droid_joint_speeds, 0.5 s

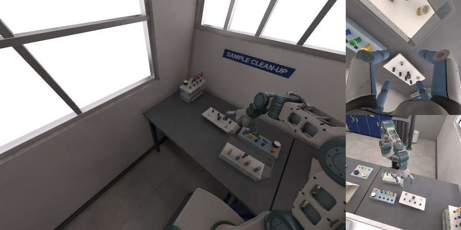R joints 30 -69 18 98 -2 51 -48, 550 206 170, 17 17 -97, 1 99 17, 106, tips 0 -61 158, 63 0 157, 0 64 158, -64 0 158. Torso joints 585. Base. Camera -3 215 734, 49 44 -76, 67 -74 0

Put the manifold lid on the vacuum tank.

[-0.79, 0.81, 0.79, -1.13, 0.02, 0.69, 0.08, 0.61, 0.000, 0.038, 0.000, -0.034, 0.000, 0.000, 0.000, -0.034, 0.000, 0.034, 0.000, 0.000, 0.000, 0.000, 0.000, 0.000]
